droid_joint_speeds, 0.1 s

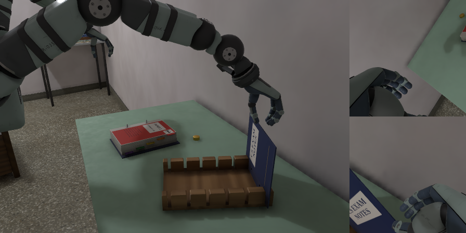R joints 128 19 4 65 21 -23 -7, 665 -393 203, -1 0 -100, 90 -43 -1, 16, tips 13 25 104, 18 55 105, 3 53 105, -11 54 102. L joints 170 22 -32 107 -18 -28 -42, 466 401 278, -1 1 -100, -96 26 1, 50, tips 13 -8 105, 18 -70 105, 3 -71 105, -10 -71 102. Torso joints 672. Base. Camera 171 -893 488, 41 83 -37, 89 -46 -4

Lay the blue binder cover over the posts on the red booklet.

[-0.26, 0.04, 0.04, 0.00, -0.09, 0.24, 0.06, 0.85, 0.001, -0.051, 0.020, 0.000, 0.010, 0.010, 0.000, 0.000, 0.000, 0.000, 0.000, 0.000, 0.01, 0.00, 0.00, 0.01, 0.00, 0.00, 0.00, 0.38, 0.000, 0.000, 0.000, 0.000, 0.000, 0.000, 0.000, 0.000, 0.000, 0.000, 0.000, 0.000, 0.000, 0.000, 0.000, 0.00]
